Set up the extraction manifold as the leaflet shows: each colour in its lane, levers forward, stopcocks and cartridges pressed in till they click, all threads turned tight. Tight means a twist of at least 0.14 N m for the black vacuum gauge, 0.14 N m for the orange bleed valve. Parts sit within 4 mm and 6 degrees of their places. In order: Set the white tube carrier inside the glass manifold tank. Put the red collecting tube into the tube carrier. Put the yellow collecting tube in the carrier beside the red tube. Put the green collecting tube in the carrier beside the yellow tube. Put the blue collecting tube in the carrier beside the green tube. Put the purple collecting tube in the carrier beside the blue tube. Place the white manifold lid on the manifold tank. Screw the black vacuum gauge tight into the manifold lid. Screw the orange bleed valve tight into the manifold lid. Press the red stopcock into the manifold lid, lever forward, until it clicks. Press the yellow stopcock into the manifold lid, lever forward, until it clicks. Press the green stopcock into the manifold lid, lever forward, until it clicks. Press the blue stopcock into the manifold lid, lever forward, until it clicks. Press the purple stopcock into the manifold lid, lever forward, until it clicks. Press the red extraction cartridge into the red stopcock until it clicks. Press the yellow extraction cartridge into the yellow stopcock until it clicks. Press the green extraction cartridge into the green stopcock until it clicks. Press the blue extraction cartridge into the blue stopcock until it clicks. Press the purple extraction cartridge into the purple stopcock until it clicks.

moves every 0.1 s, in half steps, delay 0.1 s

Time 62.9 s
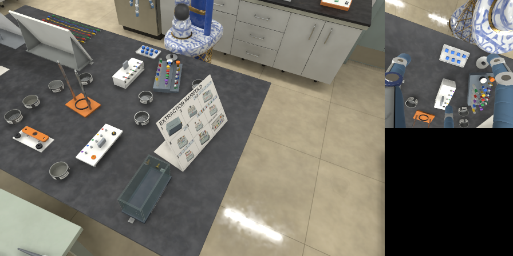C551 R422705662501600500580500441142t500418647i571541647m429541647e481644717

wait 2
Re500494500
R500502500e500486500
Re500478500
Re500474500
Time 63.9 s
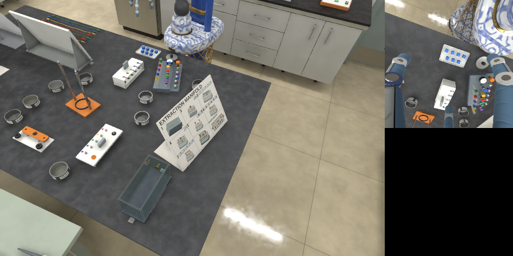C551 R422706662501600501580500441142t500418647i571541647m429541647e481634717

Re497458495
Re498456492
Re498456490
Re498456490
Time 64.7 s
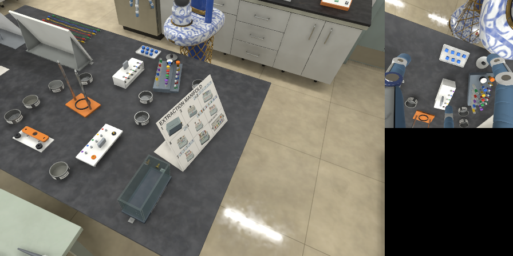C551 R422706662501600501580500440142t500418647i571541647m429541647e480617712

R500498500
Re500490498
hold
hold
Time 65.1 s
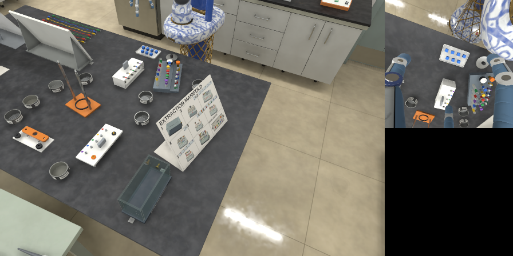C551 R422706662501600500580500440142t500418647i571541647m429541647e480614711

hold
hold
R494506483500518500500t500504500i497498500m503498500
R490516463500540500500t500509500i492495500m508495500
R487524448500556500500t500512500i490494500m510494500
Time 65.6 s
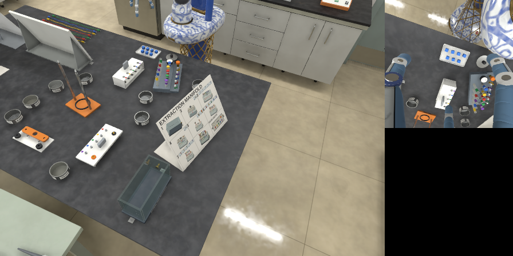C551 R421707659501600500574500433142t500421647i569539647m432539647e480613704

R483526440500564500500t500510500i491495500m509495500
R483528438498568500500t500507500i491495500m509495500
R483528436498568500500t500505500i491495500m509495500
R483528436498570500500t500505500i491495500m509495500
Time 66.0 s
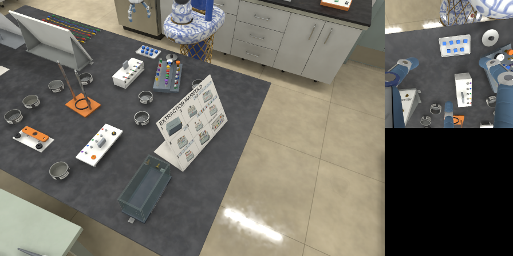C551 R418713647501600501535500406115t500434647i556532647m444532647e480614682

R483528436498570500500t500506500i491495500m509495500
R483528436498570500500t500507500i491495500m509495500
R483528436498568500500t500508500i490494500m510495500e500534412
R483528436498568500500t500508500i490494500m510494500
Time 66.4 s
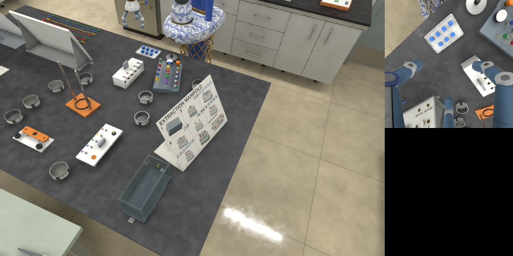C551 R414719633501600501484501401092t500442647i545526647m455526647e479620662

R482528434498570502500t500508500i490494500m510494500
R483528436498570502500t500508500i489494500m510494500
R483528436498570500500t500508500i489494500m511494500
R483528436498570500500t500511499i489494499m511493499
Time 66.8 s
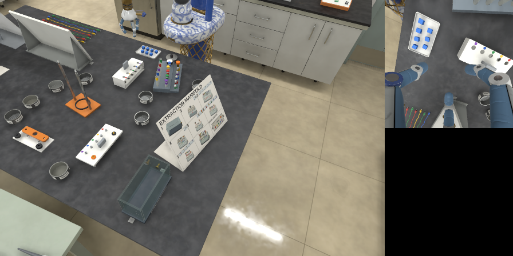C551 R410725619500600501437501422067t500452647i533519647m467519647e478630646

R483528436498568500500t500512499i495497499m505497499
R485528436498568500500t500512500i495497500m505497500e496556442
R485528436498570500500t500511500e494558444
R483528436498570500500t500502500i495497499m505497499e492558451
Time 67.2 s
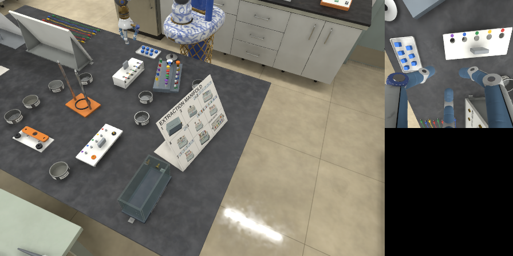C551 R406732606500600501407501463044t500466647i525514647m475514647e477642633

R483528436498570500500t500511496i483490493m517490493
R481528437498570502500t500504500i501500500m500501500
R483526438498568502500t500507499i495497498m506497498
R485524446498560500500t500499502i508505503m492505503
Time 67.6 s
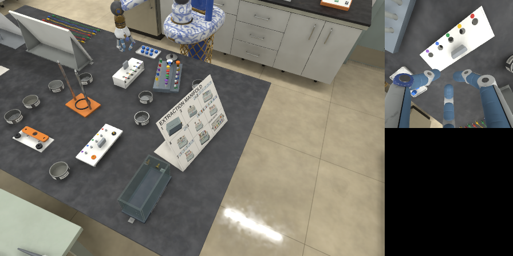C551 R403738592500600501401500515027t500475645i517510644m483510644e473655624

R487518458498548500500
R493510475496526501500
hold
R500498500498502500500t500499500
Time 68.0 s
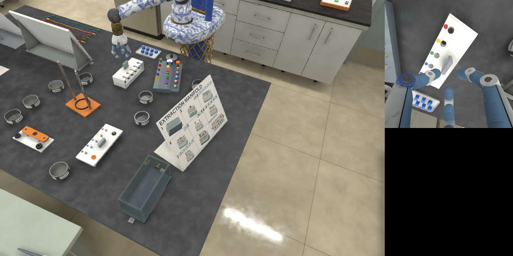C551 R400742584500600500409500542036t500474647i522513646m478513646e471660622

R500498500
hold
hold
hold
R502516502
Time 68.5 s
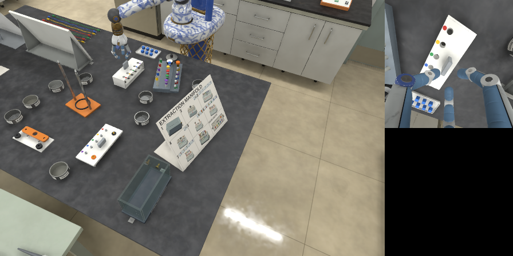C551 R400742584500600500409500542037t500473647i523513646m477513646e471660622

R503532504
R503540504e504518491
R501540504e504522489
R500536502
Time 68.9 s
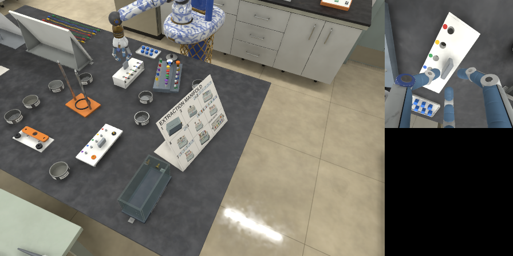C551 R401749585500600500409500542037t500473647i523513646m477513646e471664620

R500530502
R500524502
R500514500
R500506500
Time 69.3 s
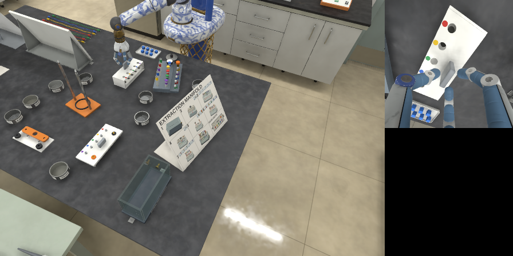C551 R401755585500600500409500542037t500473647i523513646m477513646e471666619

R500502500
hold
hold
Rt500503500i498499500m502498500
Rt500508500i493496500m507496500
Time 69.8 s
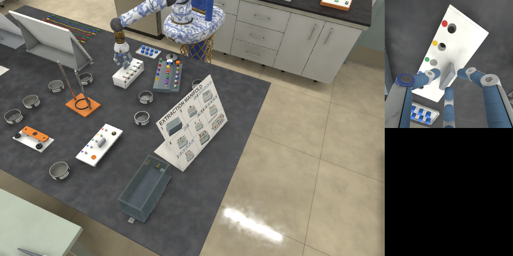C551 R401755585500600500409500542037t500473647i523513646m477513647e471666619

Ri495497500m505497500
Rt500508497i489494496m510494496
Rt500501500i498499500m502499500
Rt500503501i497498501m503498501
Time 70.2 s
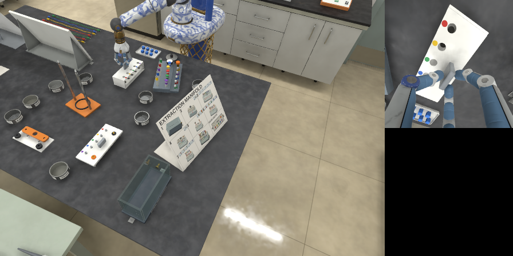C551 R401755585500600500409500542018t500483645i514509645m485509645e471666619

Rt500497501m497501501
Rt500511495i486492493m514492493
Rt500521488i475485481m526485482
Rt500525485i472483477m529483478
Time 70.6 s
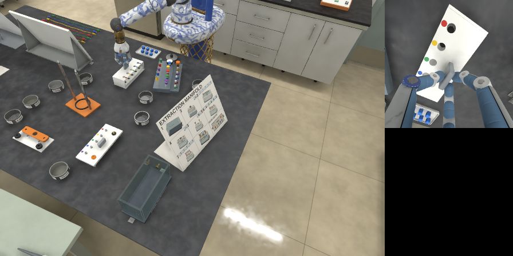C551 R401755585500600500409500542007t500484645i506507643m493507643e471666619

Rt500523487i482485485m518485486
Rt500521488i485486487m515486487
Rt500520489i486486488m514486488
Ri487486489m513486489
Rt500519490i488486490m512486490
R500496500
Ri489486490m511486490
Rt500519490i490486491m510486491
Rt500518491i492486492m509487492
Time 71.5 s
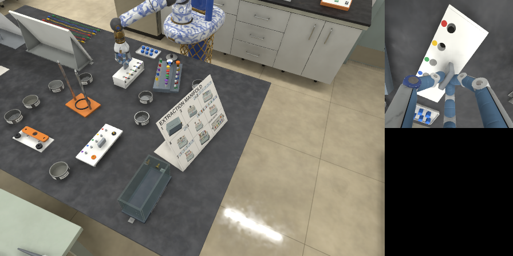C551 R401755585500600500409500542006t500483646i506506643m494506643e471666619

Rm508487493
Rt500518491i493487493m507487493
R500492500t500517491i495488494m505488494
R500480500i496488495m504488495
R500464502t500516491i497489495m503489495
R500448502500502500500t500515493i490492493m510493493
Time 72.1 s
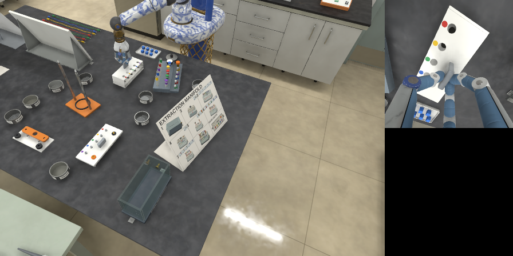C551 R401751585500600500409500542007t500483646i506505643m493505643e471664620

R500428502t500514493i490493493
R500408500m509493493
R505398505500496500500e508462519
R513396514500490500500
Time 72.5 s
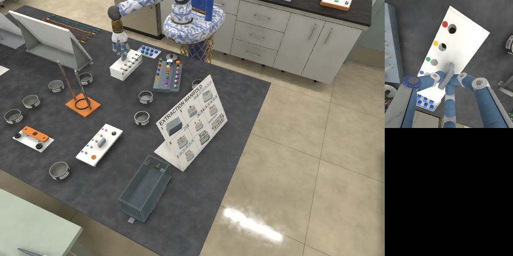C551 R401733585499600500409500542007t500483646i506506643m494506643e473656623

R528408527502482500500
R546426545502468498500
R553446550502464498500
R546464544502468500500t500514493
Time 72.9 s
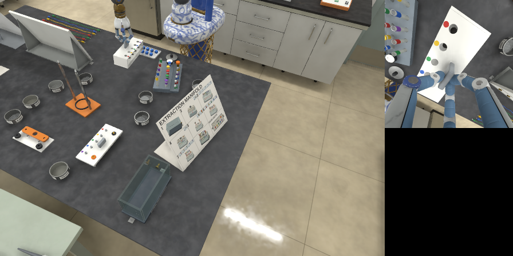C551 R410717593500600500403500523007t500483646i506506643m494506643e481643632

R530480528502478500500m509492493
Re513492505
R503498504
hold
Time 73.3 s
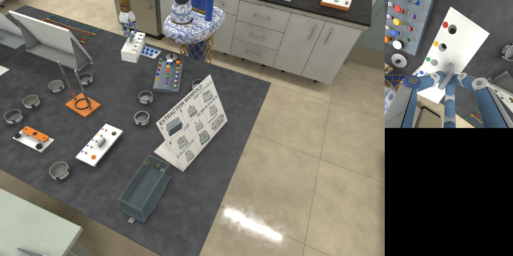C551 R413714597499600500401499514007t500483646i506506643m494506643e485639634

hold
Rm510492493
hold
B499501500
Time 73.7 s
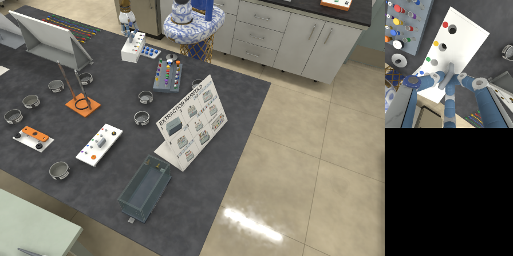C551 R413715597500600500401500514007t500483646i506506643m494506643e485639634

B499503500
B498506500
B497508500
B495510500
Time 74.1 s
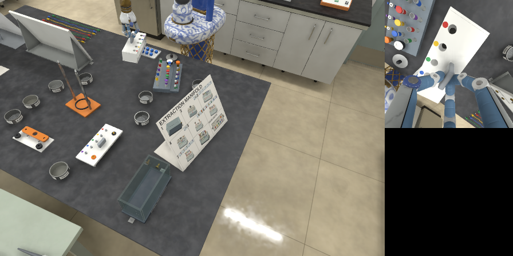C551 R416715596500600500401500514007t500483646i506506643m494506643e487639634

B494512500
B493515500
B493517500
B492519499
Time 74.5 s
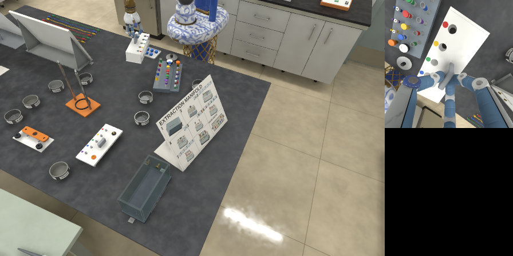C551 R423715595500600500401500514007t500483646i506506643m494506643e494639632

B491521499
B489523500
B489525500
B488527500
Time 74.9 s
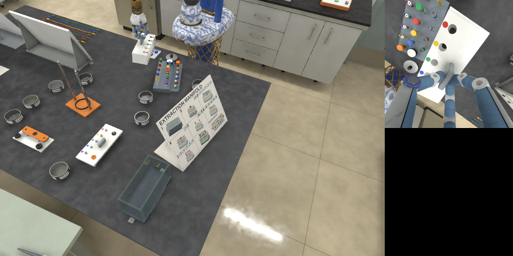C551 R433715593500600500401500514007t500483646i506506643m494506643e504639630

B487529500
B486531500
B486533499
B485534499
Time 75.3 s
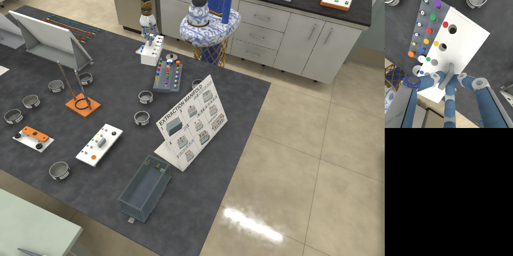C551 R447715590500600500401500514007t500483646i506506643m494506643e519639627

B484535500
B483537500
B483539499
B483540499
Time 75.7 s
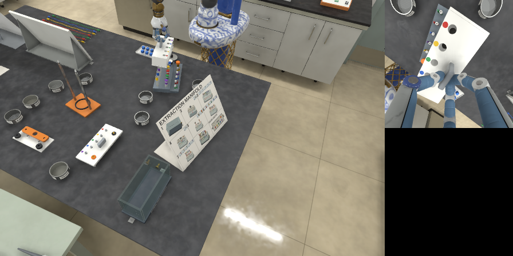C551 R464715586500600500401500514007t500483646i506506643m494506643e535639623

B482540500
B481541500
B481542500
B481543499
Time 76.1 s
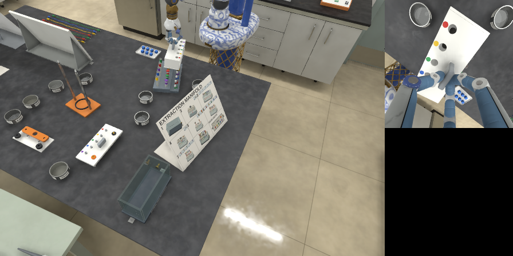C551 R483715582500600500401500514007t500483646i506506643m494506643e554639619

B481544499
B481545499
B480545500
B480545500
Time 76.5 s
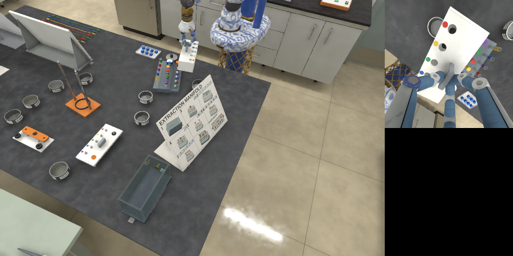C551 R503715577500600500401500515007t500483646i506506643m494506643e575639614

B480545499
B480545499
B480545500
B480545500
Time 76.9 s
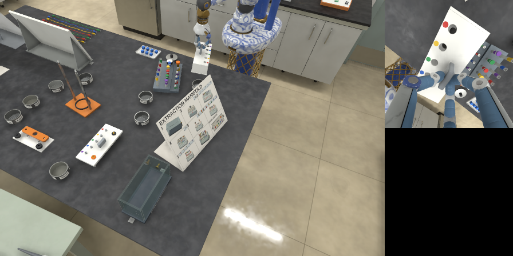C551 R523715573500600500401500515007t500483646i506506643m494506643e595639610

B480545499
B480545499
B481544500
B481543500
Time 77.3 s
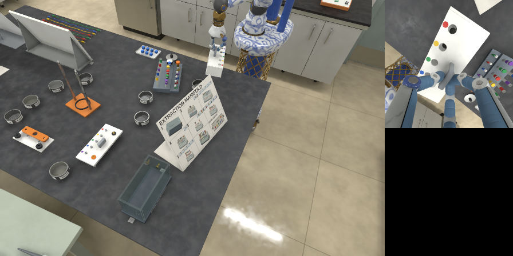C551 R544715568500600500401500515007t500483646i506506643m494506643e616639605

B481542499
B482541499
B482540500
B482539500
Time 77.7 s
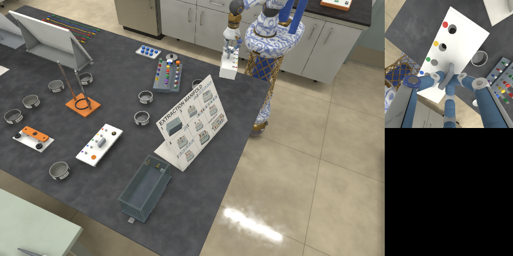C551 R563715564500600500401500515007t500483646i506506643m494506643e635639601

B483538500
B484537499
B485535499
B485533500
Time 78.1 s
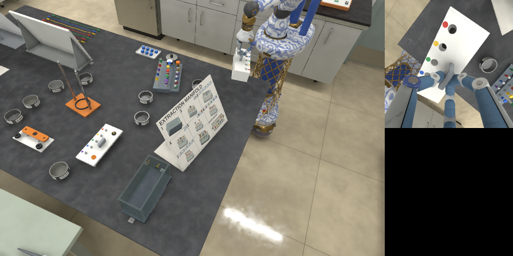C551 R580715560500600500401500515007t500483646i506506643m494506643e652639597

B486532500
B487531500
B487529500
B488526499
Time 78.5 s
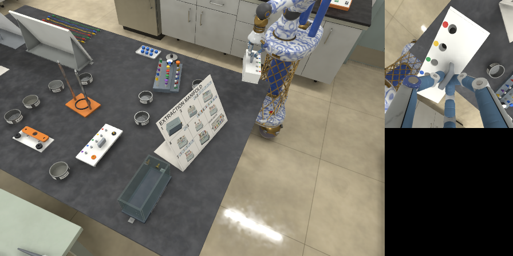C551 R594715557500600500401500515007t500483646i506506643m494506643e666639594

B489524499
B490523500
Rm509492493 B491521500
B492519500
